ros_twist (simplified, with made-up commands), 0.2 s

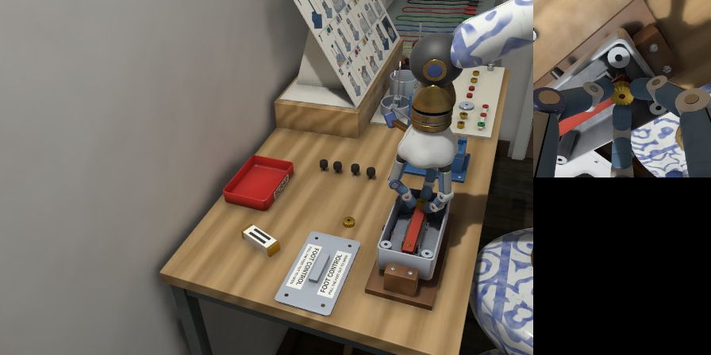R 326 53 81, 0 0 -100, -92 -40 0, 17, tips 0 -17 146, 14 8 146, -14 8 146. Base. Camera 235 748 638, 39 -71 -59, -90 -42 -10

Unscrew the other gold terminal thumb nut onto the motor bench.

twist: {linear: {x: 0.000, y: 0.000, z: 0.000}, angular: {x: 0.00, y: 0.00, z: 1.79}}
gripper: {position: 0.002}
thumb: {thumb_x: 0.000, thumb_y: 0.000, thumb_z: 0.000}
index: {index_x: 0.000, index_y: 0.000, index_z: 0.000}
middle: {middle_x: 0.000, middle_y: 0.000, middle_z: 0.000}
cmd_vel: {linear: {x: 0.000, y: 0.000}, angular: {z: 0.00}}
